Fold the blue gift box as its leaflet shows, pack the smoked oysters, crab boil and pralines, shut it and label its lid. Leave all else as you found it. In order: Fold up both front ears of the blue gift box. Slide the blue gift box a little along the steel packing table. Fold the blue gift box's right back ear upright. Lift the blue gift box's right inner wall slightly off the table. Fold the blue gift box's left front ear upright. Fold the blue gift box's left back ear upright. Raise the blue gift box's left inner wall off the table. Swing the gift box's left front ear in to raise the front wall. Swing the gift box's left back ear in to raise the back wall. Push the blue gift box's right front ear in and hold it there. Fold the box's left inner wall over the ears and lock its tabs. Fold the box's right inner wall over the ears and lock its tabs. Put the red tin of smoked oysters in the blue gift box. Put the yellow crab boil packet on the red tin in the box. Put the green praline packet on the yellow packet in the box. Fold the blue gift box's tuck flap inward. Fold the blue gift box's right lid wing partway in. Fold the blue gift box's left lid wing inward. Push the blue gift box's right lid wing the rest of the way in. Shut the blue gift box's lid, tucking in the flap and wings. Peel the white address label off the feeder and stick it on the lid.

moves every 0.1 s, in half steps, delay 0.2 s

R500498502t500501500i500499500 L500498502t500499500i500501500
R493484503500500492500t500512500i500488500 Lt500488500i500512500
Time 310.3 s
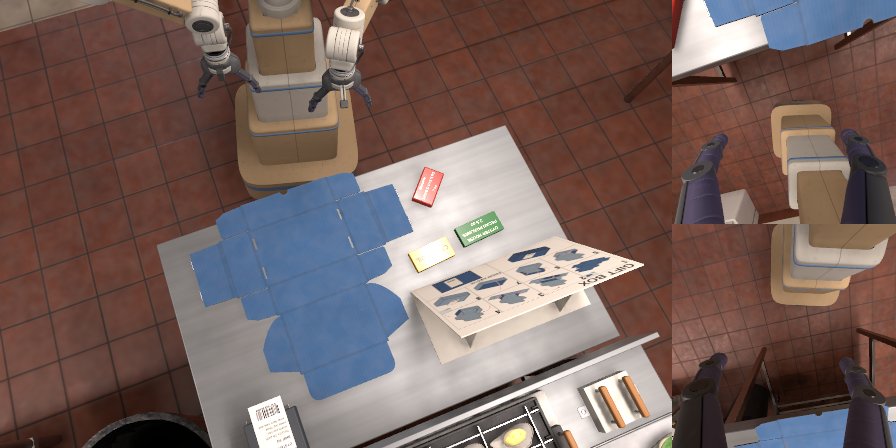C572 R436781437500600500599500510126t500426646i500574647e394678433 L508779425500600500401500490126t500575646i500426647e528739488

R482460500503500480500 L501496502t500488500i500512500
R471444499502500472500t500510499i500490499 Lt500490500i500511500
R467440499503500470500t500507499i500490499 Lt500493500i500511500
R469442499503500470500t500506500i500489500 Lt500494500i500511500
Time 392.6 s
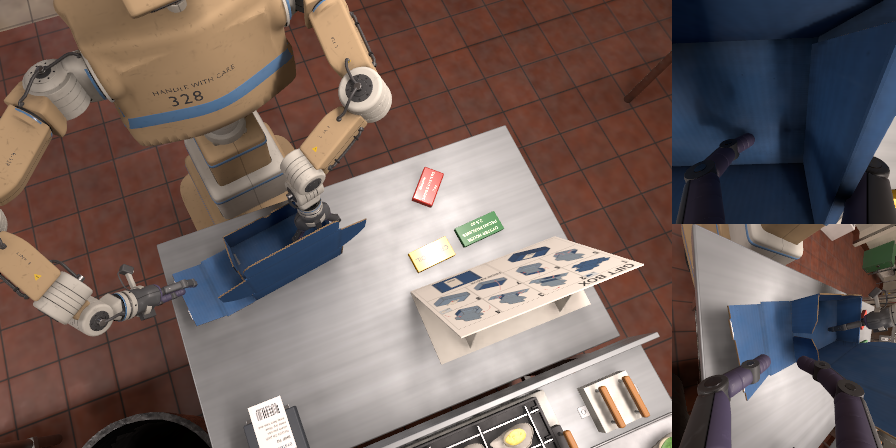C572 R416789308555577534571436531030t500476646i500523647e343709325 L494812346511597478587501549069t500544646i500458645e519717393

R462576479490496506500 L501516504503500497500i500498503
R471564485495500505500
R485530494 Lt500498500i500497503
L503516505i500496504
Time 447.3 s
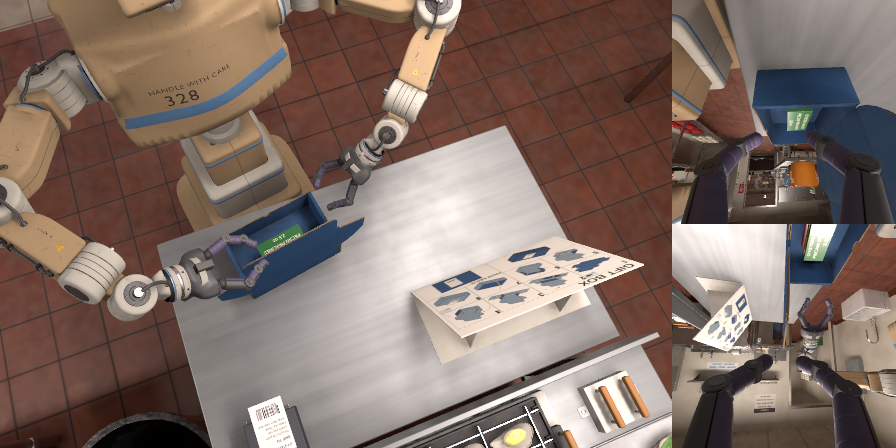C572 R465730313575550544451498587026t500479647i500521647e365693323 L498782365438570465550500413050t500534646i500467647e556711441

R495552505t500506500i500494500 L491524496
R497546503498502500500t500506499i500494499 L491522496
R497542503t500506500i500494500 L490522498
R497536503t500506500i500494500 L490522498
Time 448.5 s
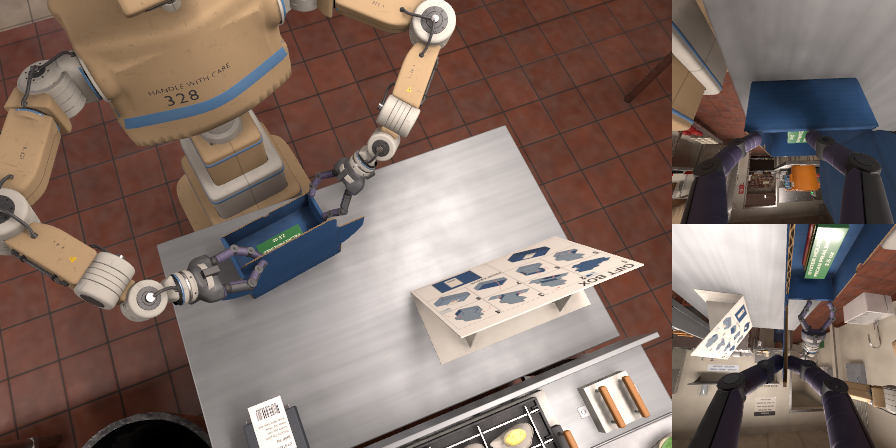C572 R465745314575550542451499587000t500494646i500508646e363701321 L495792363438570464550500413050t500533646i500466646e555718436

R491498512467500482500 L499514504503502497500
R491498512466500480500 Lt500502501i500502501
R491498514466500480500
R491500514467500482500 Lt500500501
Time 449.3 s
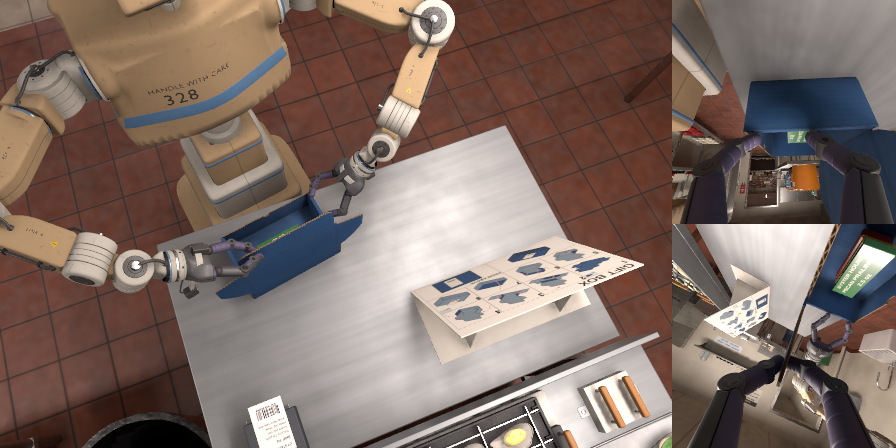C572 R463745318587545522456546578000t500493645i500507646e348703323 L495792362438570465549500413050t500533646i500466646e555718436

R487506522465500482500 Lt500496500i500505500
R486508524465500482500 L498514510t500498500i500500501
R487514522467500482500 Lt500499500i500498501
R484520523469500483500t500521489i500473485 Li500496501
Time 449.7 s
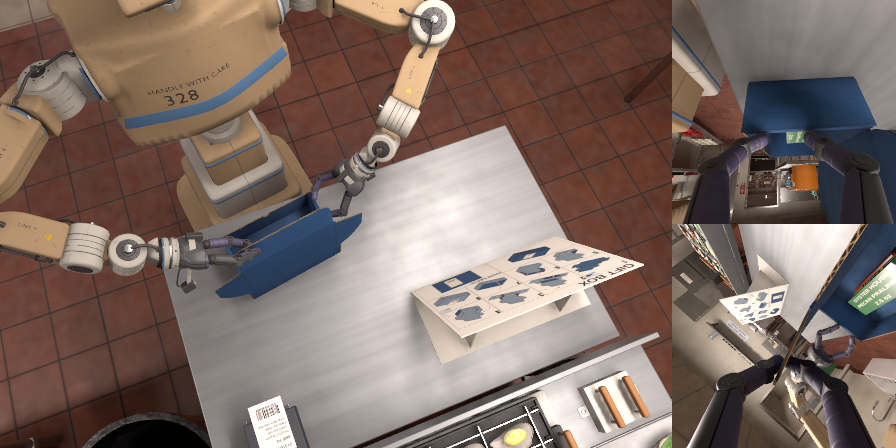C572 R461746321592537513464568564000t500492646i500507646e341706324 L495793362438570464549498413039t500531645i500475645e555718436

R484528523471500485500 Lt500500501i500495501
R484536523473500485500
R487544520478502489500 Lt500501501i500494502
R490548516485502492500t500517491i500482490
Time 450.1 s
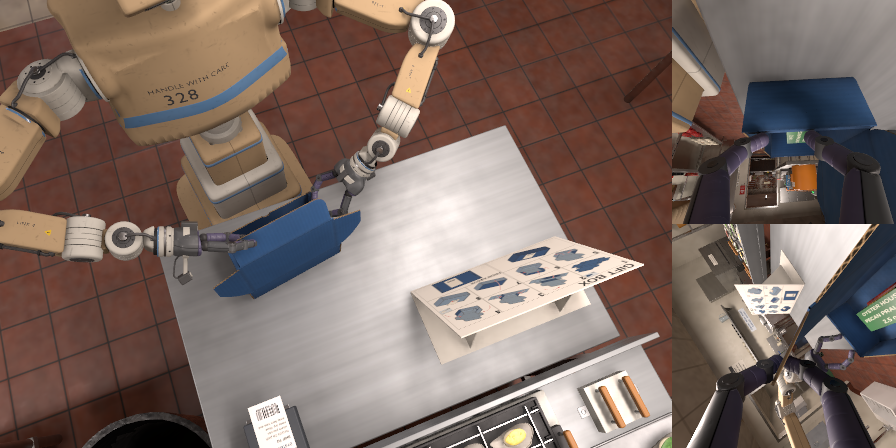C572 R458748326596527506474584547000t500491646i500505645e337713325 L495793362438570464549498413040t500531645i500475645e555718436

R493546511490500498500t500506498i500494497
R494540509494500499500t500498500i500501500
R494532509t500496500i500503499
R495526511t500496500i500505500
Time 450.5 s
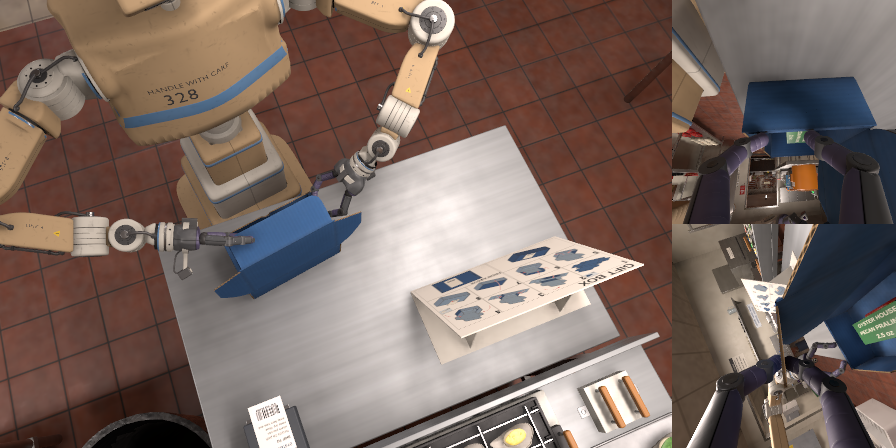C572 R456757329598522503479590538000t500490647i500507646e336720326 L495793362438570464549498413040t500531646i500475645e555718436

R496522509t500490499i500513501
R498522510t500491498i500512501
R499522506e509502496 Li500494501
R499520504t500500498e511504496
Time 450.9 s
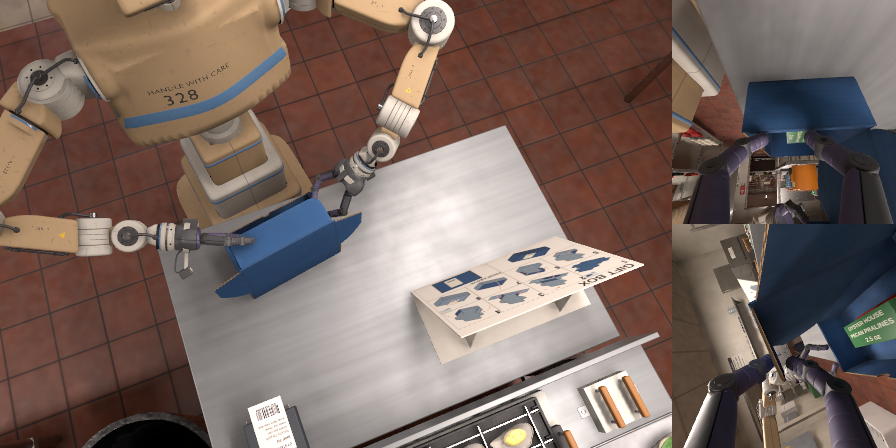C572 R455761330598521503479590538020t500478647i500514646e336723326 L495793362438570464549498413040t500531646i500475645e555718436

R500522502t500504498i500502500
R502526500t500506498 Li500494502
R503530497t500508498
R504534493t500509499
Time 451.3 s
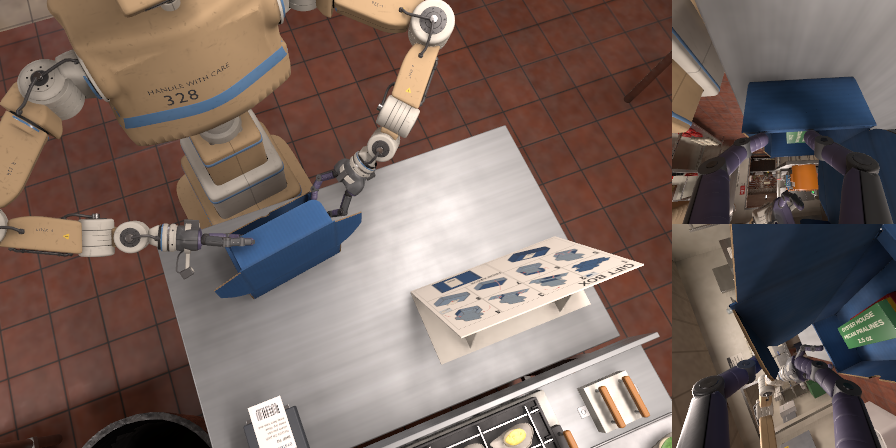C572 R455765330598521503479590538032t500471646i500520646e337724326 L495793362438570464549498413040t500531646i500474645e555718436

R507534489t500509499
R507530489t500509499
R506520493t500509498
R502504499t500507499
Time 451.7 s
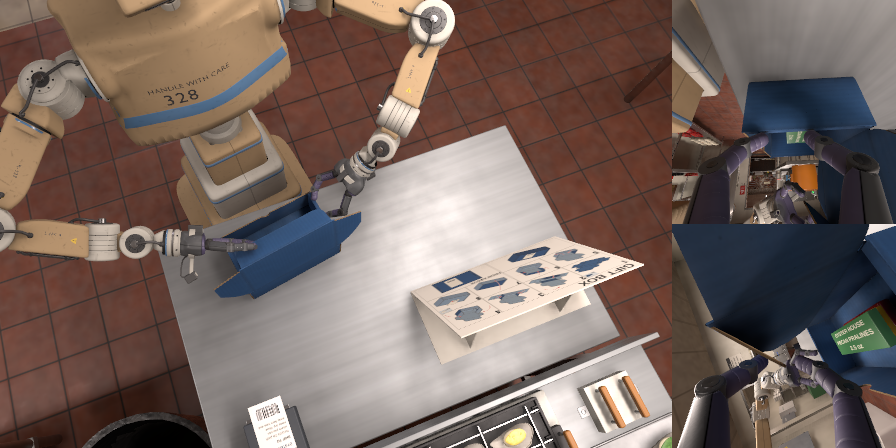C572 R456771329598521503479590538028t500476646i500521646e340727326 L495793362438570464549498413040t500531646i500474645e555718436

R498476508t500506499
R495448513
R499434504t500502500
R507432489t500499500
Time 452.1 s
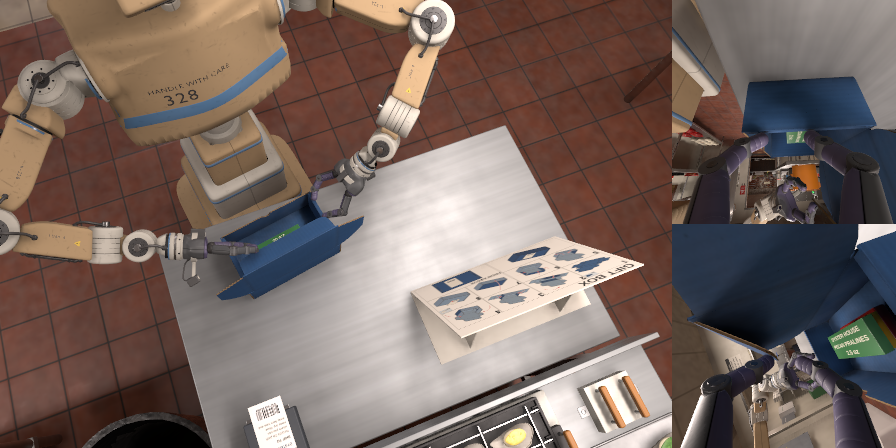C572 R456769329598521503479590538021t500483645i500521646e338725326 L495793362438570464549498413040t500531646i500474645e555718436

R510436474t500498501
R506448464t500497501
R477466456t500497501e482472506
R445482452
